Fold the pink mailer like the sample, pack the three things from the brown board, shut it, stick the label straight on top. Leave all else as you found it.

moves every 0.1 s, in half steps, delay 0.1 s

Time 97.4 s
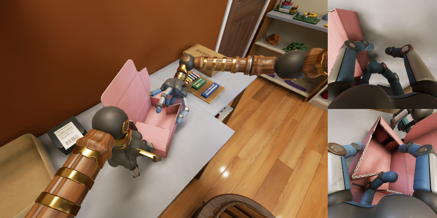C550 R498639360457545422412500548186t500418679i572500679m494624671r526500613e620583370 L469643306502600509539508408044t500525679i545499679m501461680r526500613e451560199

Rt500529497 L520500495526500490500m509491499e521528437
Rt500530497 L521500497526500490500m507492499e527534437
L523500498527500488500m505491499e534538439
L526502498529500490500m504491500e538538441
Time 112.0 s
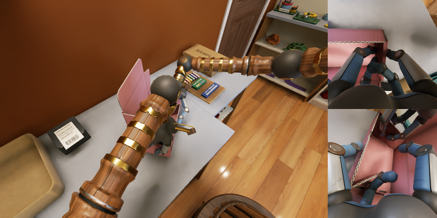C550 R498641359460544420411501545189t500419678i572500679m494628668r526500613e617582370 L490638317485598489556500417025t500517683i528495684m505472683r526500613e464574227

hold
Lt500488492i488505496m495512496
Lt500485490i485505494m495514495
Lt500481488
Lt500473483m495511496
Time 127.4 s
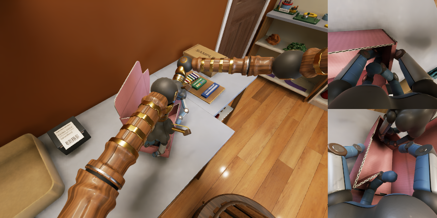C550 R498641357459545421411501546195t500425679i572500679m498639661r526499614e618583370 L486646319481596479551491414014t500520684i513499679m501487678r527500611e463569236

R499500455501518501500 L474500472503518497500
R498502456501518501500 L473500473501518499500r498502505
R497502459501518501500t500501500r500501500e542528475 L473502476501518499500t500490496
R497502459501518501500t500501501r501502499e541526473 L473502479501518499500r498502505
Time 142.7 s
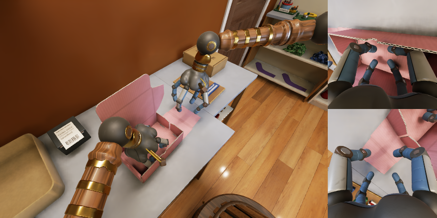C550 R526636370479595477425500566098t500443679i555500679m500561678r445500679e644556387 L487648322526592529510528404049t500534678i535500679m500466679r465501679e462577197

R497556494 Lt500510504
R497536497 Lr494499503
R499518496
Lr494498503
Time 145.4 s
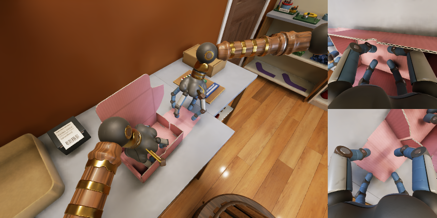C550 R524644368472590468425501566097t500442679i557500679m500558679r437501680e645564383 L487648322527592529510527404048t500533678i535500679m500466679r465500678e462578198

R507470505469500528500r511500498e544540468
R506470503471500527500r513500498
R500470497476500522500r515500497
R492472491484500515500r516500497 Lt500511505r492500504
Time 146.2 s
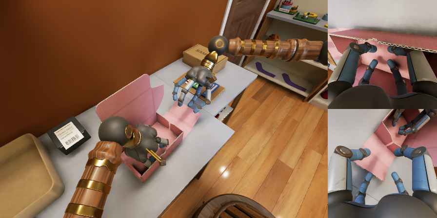C550 R525632369454573450426500567097t500442679i557500679m500558679r441500678e657572376 L487648322526592529510527404049t500534679i535500679m500466679r465500679e462577198

R477484469r513501499
R477486469r505501501
R479488471r497500503e484504501 Lr492499503
R481490477497496506500r492500504
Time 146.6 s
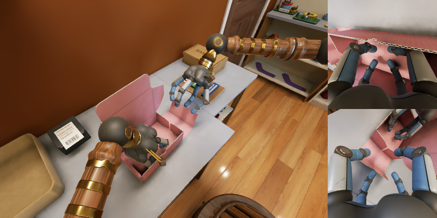C550 R520628365454572449426500567097t500442679i557500679m500558679r459500675e655572377 L487648322526592529510528404049t500534679i535500679m500466679r466500679e462577198

R492494488504488510500r488500504
R504498502511480517500r485500504
R511500509515474522500r483502504
R511502512516474520500r483503504
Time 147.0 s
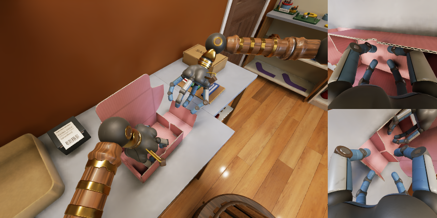C550 R520626364453571448419490558097t500442679i557500679m500558679r453498677e654572377 L487648322526592529510528404049t500534679i535500679m500466679r466500679e462578197

R511502512516474520500r484503503
R512498513516474520500r497500500 Lr491499502
R512496513516474520500r503499499e504496502 Lt500511503
R514498512518474519500
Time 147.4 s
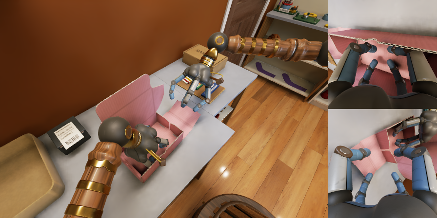C550 R522627367453571447413470538097t500442679i557500679m500558679r438501680e656573376 L487648322526592529510527404048t500534678i535500679m500466679r465500679e462578197

R514498512516474518500
R514500515516476518500
R519508521515480516500 Lt500503502i497500499m500503499r500500501
R524522526511484512500 Lt500497499i493500497m500508497r506500498
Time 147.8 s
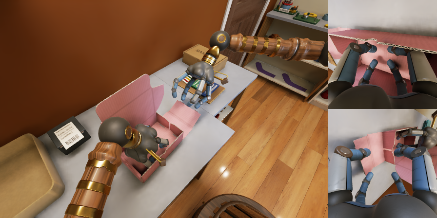C550 R526627370453571447413454517097t500442679i557500679m500558679r442500679e658573376 L487648322527592529510528404049t500534678i535500679m500466679r465500678e462578197

R526548528505490506500 Lt500494498i488500495m500512495r511500496
R522566524e498518489
R514548512e497510494 Li495500498m500505498r505501498
Lt500509505i510500504m500490504r491500504
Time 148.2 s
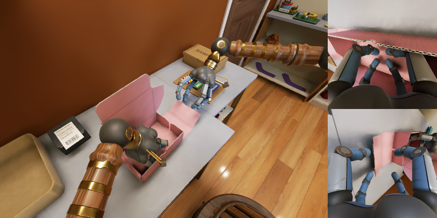C550 R531638376453570447414450510097t500442679i557500679m500558679r442500679e659576373 L487650322527592529510528404030t500525674i524500674m500476674r475500675e462578197

Lt500512506
Lt500514507r491500504
R499502499 Lt500515507r491500504
R493520490 L502510496t500516507r490500504
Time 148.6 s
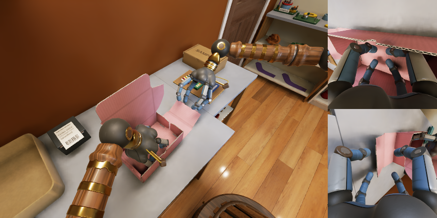C550 R531638376453571447414450510097t500442679i557500679m500558679r442500679e660576373 L487649323527591530510529405041t500527675i534500678m500466678r472500676e463578197

R485534481 L502512496t500518507r489500504
R474528469 L502516496t500519507r488501504
R468514462 L503518494t500520507r488501504
R464504457e477506499 Lt500522508r487501505
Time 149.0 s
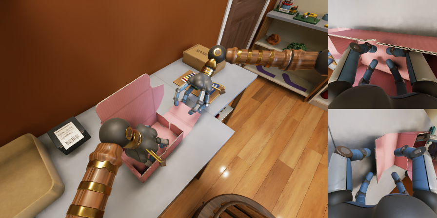C550 R527644372453570447414450510097t500442679i557500679m500558679r442500679e656579371 L487649323527591530510529405042t500528676i535500678m500466678r470500677e463578197

R464502457e477504502 Lt500523508r486501505
R469502463e480506499 Lt500525509r484501506
R477498472e485506498 Lt500526508r483501506
R484488480e492500500 Lt500528508r483501506
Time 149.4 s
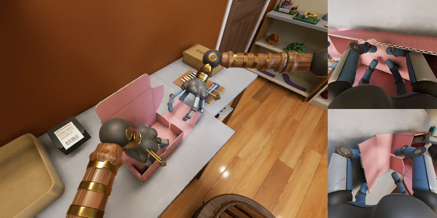C550 R520644364454571447414451509095t500443678i557500679m500558679r442500679e652581371 L487649323527591530510529405043t500528676i535500678m500466678r470500677e463578197

R491476487e498496504 Lt500529508r482501506
R493466493t500499500e500492508 Lt500529508r481500506
R491464490e497490508 Lt500528508
R489462485499500501500r501501499e495492507 Lt500528508r482501506
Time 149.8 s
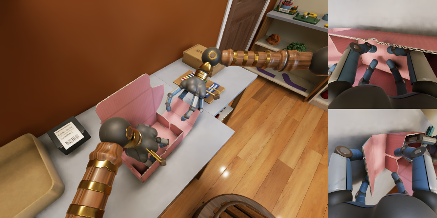C550 R518639361453571447414450510097t500441679i557500679m500558679r442499679e651580372 L487648323527592530510529405046t500532677i535500678m500466678r467500678e462578197

R487462482497500503500t500501500e496494504
R485464481494500505500e494498503 Lr483502506
R485468484494500505500
R491480490496500504500r502502500 Lt500524507
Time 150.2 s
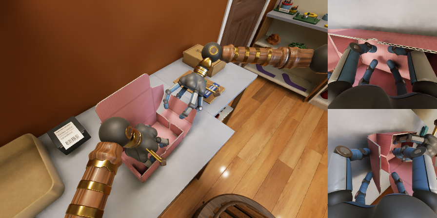C550 R515631358451568445415448511097t500442679i557500679m500558679r441499679e651578373 L487648323527592530510528405050t500535678i535500678m500466678r465498679e462578198

Rt500501500 L502526496t500522507
Rr503502500 Lr485504505
Lt500521507
R496498496 Lt500520507
R488486487496500504500 L502524496t500519507r486505505
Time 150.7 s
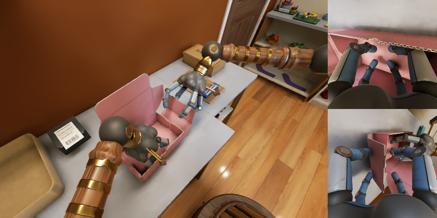C550 R514630357451567445416448512096t500442679i557500679m500558679r441500679e650578373 L487648323527592529510528404051t500536678i535500678m500466678r464498679e462578198

R481474477491500508500r503502500 L502522496t500518506r486505504
R476472471490500509500 Lt500517506
R473474468490500509500
R473480468490498509500 Lt500515505r487505503
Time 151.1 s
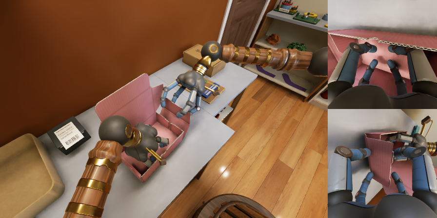C550 R511625353447562442418445515096t500442679i557500679m500558679r442500679e649581371 L487648323527592529510527404051t500536679i535500678m500466678r464499680e462577198

R474484469490498509500 Lr488505503
R477490472491500508500e485516487 Lt500514505r488506503
R480494475493500507500r501501500e488514490 Lr489506503
R488498484494500505500e490510493 Lt500513504r490506503
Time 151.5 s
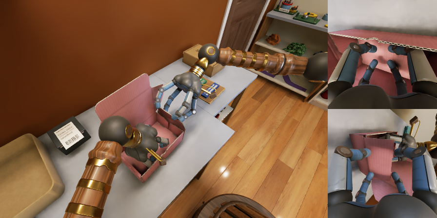C550 R505621347444554437422441519096t500442679i558500679m500558679r443501679e646584369 L487648323527592529510528404051t500536679i535500678m500466678r463499680e462577198

R497498497
R516498518r500500499 Lt500512504
R534496537 Lt500511504r491507503
R543496547499500501500r499499500
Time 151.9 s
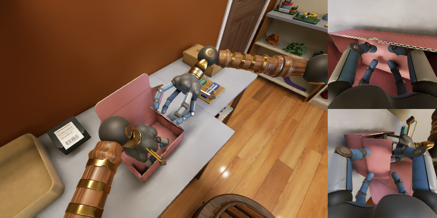C550 R505621347443551436423439520096t500442679i558500679m500558679r444501679e647586368 L487648323527592529510528404050t500536679i535500678m500466678r463499679e462578198

R545496549e525494501 Lt500510505r492507503
R546498553497500503500e525492504
R550502557e525492501 Lt500509504r493508502
R555506560497498503500e524494500 Lr493508503
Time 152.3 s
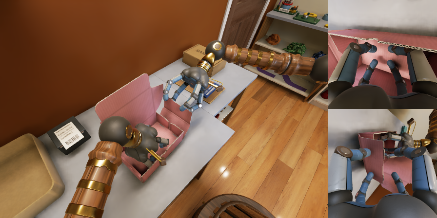C550 R515620358442550436424438521096t500442679i558500679m500558679r443500679e654585367 L487648322527592529510528404049t500535679i535500678m500466678r463499679e462578198

R554510562497498503500e520494501 Lr494508502
R545526551
R532540535497500500500 Lt500509503r495509502
R516530515
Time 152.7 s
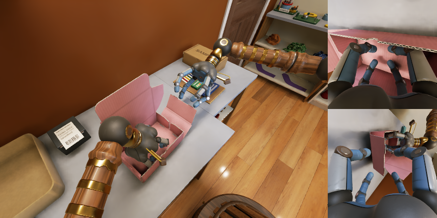C550 R526623371441547434425437522096t500442679i558500679m500558679r443500679e659584366 L487648322527592529510528404049t500535679i535500678m500466678r463499679e462578198

R504510504 Lt500508503
R499500499 Lr496509502
hold
Lt500507503r497509502
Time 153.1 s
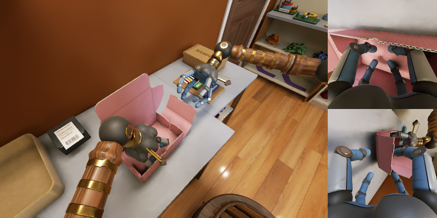C550 R529627373441546434425438523096t500442679i558500679m500558679r443500679e658585365 L487648322526592529510528404050t500535679i535500678m500466678r463499679e462578198

hold
Rt500510503i491500501m500490500r507500502 Lt500507503
Rt500509504 Lr496508502
Rt500510503i491500500m500490500r516500496 Lt500506503
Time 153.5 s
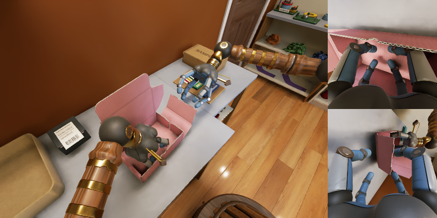C550 R529627373441547434425438523083t500449681i552500680m500552679r447500680e658585365 L487648322526592529510528404049t500535678i535500678m500466678r465501679e462578198

Rt500515500i490500499m500491500r516500496
Rt500517498r515500495
Rt500518497r515500495 Lr494505502
Rt500513497r515500494
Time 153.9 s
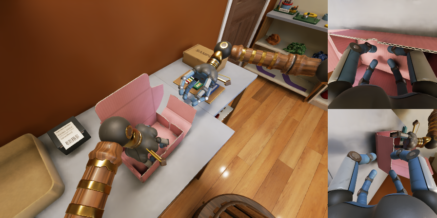C550 R529627373441547434425438523057t500467681i543500679m500543679r465500675e658585365 L487648322527592529510527404048t500534678i535500678m500466678r467504678e462578198

Rr514500493 Lr493503502
Rr514500492 Lr492502503
Rr513500492 Lr492501503
Rr513500492 L501520499
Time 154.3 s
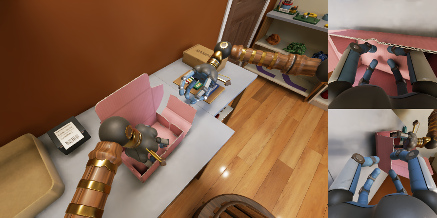C550 R529627373441547434425438523049t500475679i542500679m500543679r482500666e658585365 L487648322527592529510527404048t500533678i535500678m500466678r467503678e462578198

Rr512500491 Lr491500503
Rr512500490 Lr491500504
Rr507500500 Lr491499504
Rr511500490 Lr490499504
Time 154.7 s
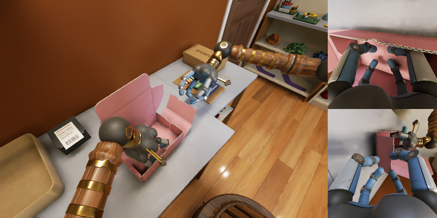C550 R529627373441547434425438523049t500475679i542500679m500543679r494500656e658585365 L487648322527592529510527404047t500533678i535500678m500466678r467503678e462578198

Rr510500489 Lt500509503
Rr510500489 Lt500509503r489498504
Rr509500489 Lt500509504
Rr509500488 Lt500509504r489497504
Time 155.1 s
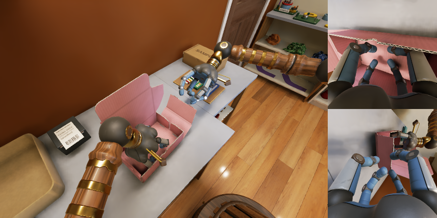C550 R529627373441547434425438523049t500475679i542500679m500543679r505500647e658585365 L487648322527592529510527404048t500533678i535500678m500466678r467503678e462578198

Rr508500488 Lr488496505
Rr507500488 Lt500510504
Rr507500488 Lr488496505
Rr506500487 Lr487495505
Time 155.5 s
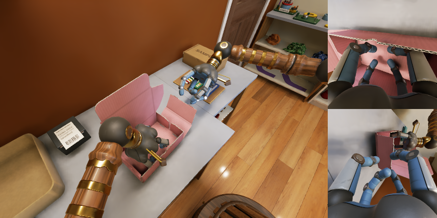C550 R529627373441547434425438523048t500475679i542500679m500543679r515500633e658585365 L487648322527592529510527404047t500533678i535500678m500466678r467502678e462578198

Rr506500489
Rr505500490 Lr486495505
Rr505500491 Lt500511504
R497512494506500497500r505500492 Lt500511504r486496505
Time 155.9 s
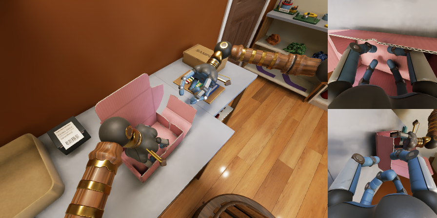C550 R529627373441547434425438523048t500475679i542500679m500543679r522500619e658585365 L487648322527592529510527404047t500533678i535500678m500466678r467500678e462578198

R491536487513500491500r503500495 Lt500511505
R484552477512502489500e489500502 Lr486497505
R474552469503502497500e480512494 Lt500512505
R468542462497500503500 Lr486499505
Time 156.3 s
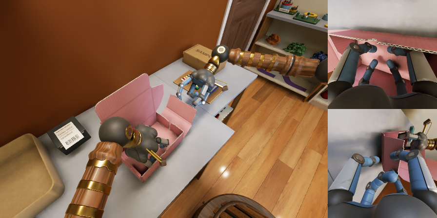C550 R526635370444554437422440519048t500475679i542500679m500543679r525500613e657585366 L487648322527592529510527404047t500533678i535500678m500466678r466498679e462578198

R462526456494500505500 Lr486499505
R458510452494500505500
R458502454496500504500m499499499 Lr485500505
R462492459e482506498
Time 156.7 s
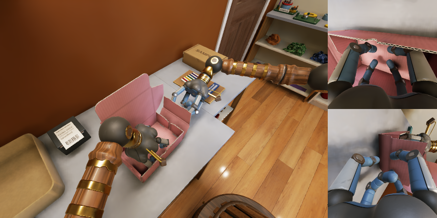C550 R517640360442549435424438521048t500475679i542500679m500542679r525500613e652591361 L487648322527592529510527404048t500533678i535500678m500466678r466498679e462578198

R470478465504502496500 Lt500513505
R474472469510502491500i500500501m500501500 Lr485501505
R473474468516500488500i501500501
R472480466520500484500i502501502
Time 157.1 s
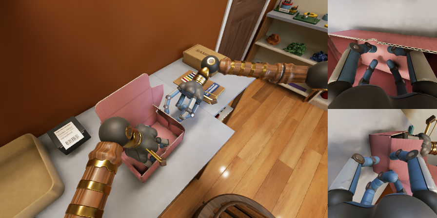C550 R511636353444554438422441519047t500475679i541500678m499542678r525500613e649590363 L487648322527592529510527404048t500533678i535500678m500466678r466499679e462578198

R473488468522500480500i503501502e467450550 Lr485501504
R477496472519500482500i507504503m501501501
R485502484i510505504 Lr485501504
R495504494i511503503 Lr485502504
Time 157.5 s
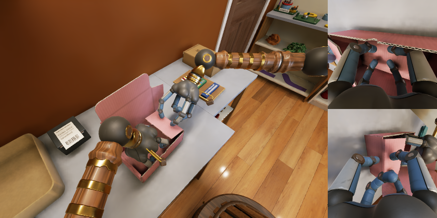C550 R506634348452569446415449511048t500475679i543502680m500542679r525500613e644580372 L487648322527592529510527404048t500534678i535500678m500466678r465499679e462578198

Ri506500501m499500501
Ri498498498m498500501
Ri493497497m497500501 Lt500508503i493500501m500507501
hold
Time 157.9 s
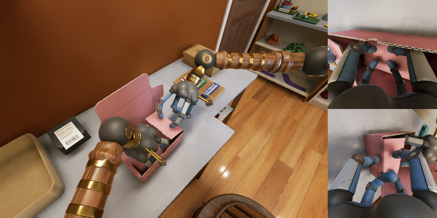C550 R506634348451569447415448511048t500475679i548502680m501542679r525500613e643580373 L487648322527592529510527404048t500534678i535500678m500466679r465499679e462578198

Rm496501501
Li493500500m500507500
Rt500501501 Li493500500m500507500
Rm495502500 Li493500500m500507500
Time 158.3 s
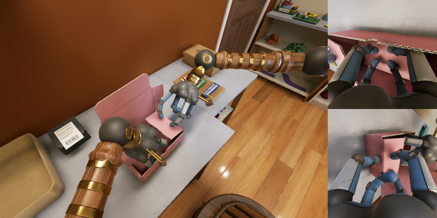C550 R506634348451569447415448511048t500475679i543500679m500542679r525500613e644580372 L487648322527592529510528404040t500533678i526500680m500474680r465498679e462578198

Rt500502500
hold
hold
hold
R496504496509500489500
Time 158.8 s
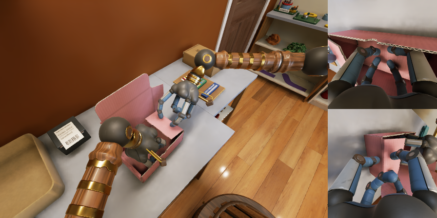C550 R506634348451569447415448511048t500476679i543500679m499544679r525500613e643580373 L487648322527592529510528404034t500533678i521500679m500480680r465499679e462578198

R496504493518500481500
R495504491522502480500
R493506493524502478500t500498500m503499500
R493504493522500477500t500497500m505499501
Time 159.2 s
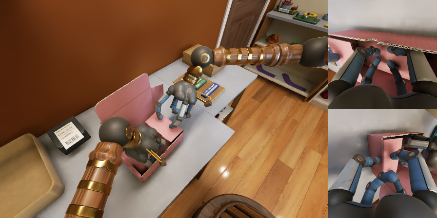C550 R506634347460581457410458505047t500477679i543500679m497543678r525500613e639574377 L487648322527592529510528404034t500533678i521500679m500480680r465499679e462578198

R495504494521500478500t500495500m507498501
R497504494522500480500i499499501m505497501e441454524
R497506494524500478500t500499500i498499501m501498500
R497506494524500478500t500502500i498497501m497500499
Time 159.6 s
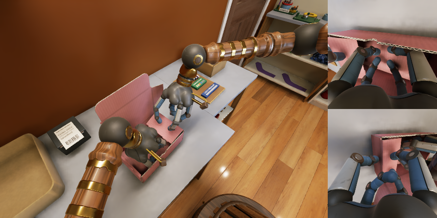C550 R505635346473592471404472499050t500472679i542501679m505541680r525500613e628565383 L487648322527592529510528404034t500533678i521500679m500480680r465498679e462578198

R496508496524500478500t500503500m496501499
R496508496524500478500i499496501
R496510496524500478500i500497500m498501500
R497510494524500478500t500502500i501498500
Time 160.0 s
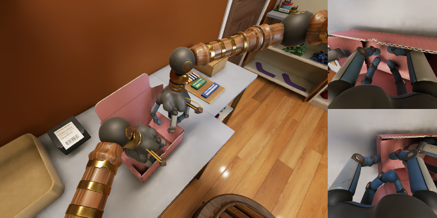C550 R504637346489599487401488496048t500475679i541499680m501541679r525500613e613557385 L487648322527592529510528404034t500533678i521500679m500480680r465498679e462578198

R497510494523500481500t500503500i502499499
R496514496520500484500t500503499i503501499e434476487
R497520497516500485500i503502499
R499524499515500486500i502503499m500501500
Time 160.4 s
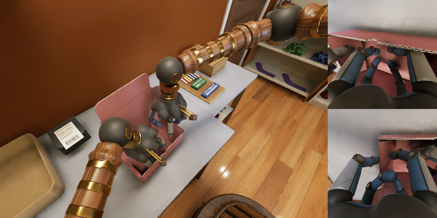C550 R504639346503600503400503496046t500476679i543499679m500542679r525500613e598551384 L487648322527592529510528404034t500533678i521500679m500480680r465498679e462578198

R499524496513500488500t500500499i500502500
R500514497
hold
R503502500500500500500
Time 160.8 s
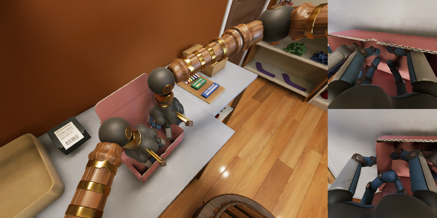C550 R504643346509599510401510496048t500476678i544501678m502543679r525500613e590550380 L487648322527592529510528404034t500533678i521500679m500480680r465498679e462578198

hold
R500502500500500500500t500509501i493499501m498493501
hold
Ri493498501
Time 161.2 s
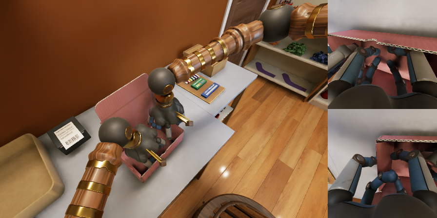C550 R504643346509599510401510495046t500478680i542501679m501543680r525500613e590550380 L487648322527592529510528404034t500533678i521500679m500480680r465498679e462578198

Ri493497501m499495500
R500504500i493495501m499496500
Ri493494501
Ri493494501m498499501
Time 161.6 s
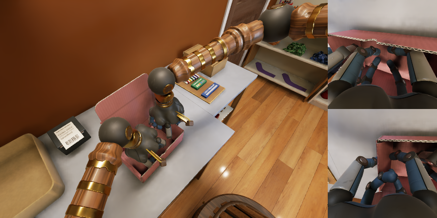C550 R504642346510599510401510496041t500479681i540501682m501540681r525500613e590550380 L487648322527592529510528404034t500533678i521500679m500480680r465498679e462578198

Ri493494500m499496500
hold
hold
hold
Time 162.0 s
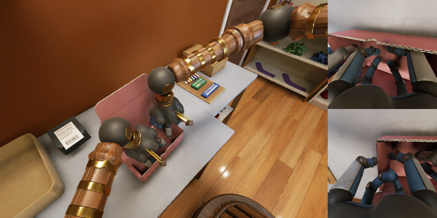C550 R504642346510599510401510496039t500479682i538499684m500537682r525500613e590550380 L487648322527592529510528404034t500533678i521500679m500480680r465498679e462578198

R501500499
R501496499
R500492500
R500488500
hold
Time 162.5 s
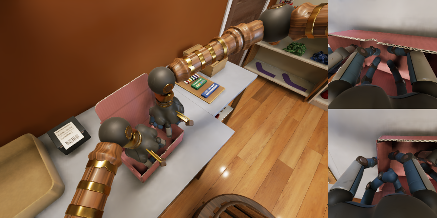C550 R504642346509599510401510496039t500479682i538499684m500537681r525500613e590550381 L487648322527592529510528404034t500533678i521500679m500480680r465498679e462578198

Ri493497498m499498500
Ri492498498
Ri491499498m499498500
Ri491500498m499496500
Ri490500498
Rt500513498i492501500m501493501
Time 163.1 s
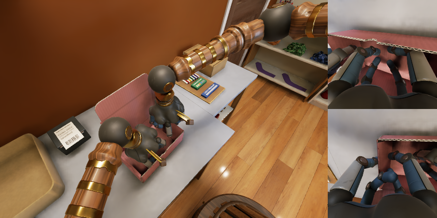C550 R504641346509599510401510496037t500479682i537499684m499536682r525500613e590549381 L487648322527592529510528404034t500533678i521500679m500480680r465498679e462578197

Rt500511499i485500495m501492500
Rt500511498i484500494m501493500
Rt500520492m500489498
Rt500528485i490497496m499491498
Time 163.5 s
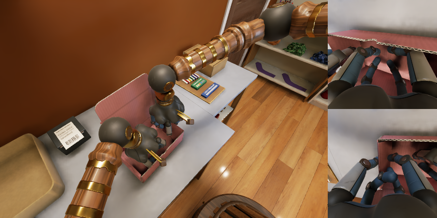C550 R504640346509599510401510495033t500481684i531502684m501532684r525500613e590549381 L487648322527592529510528404034t500533678i521500679m500480680r465498679e462578198

Rt500529483i493496497m498492498
Rt500526484i495495498m497493498
hold
R496498496
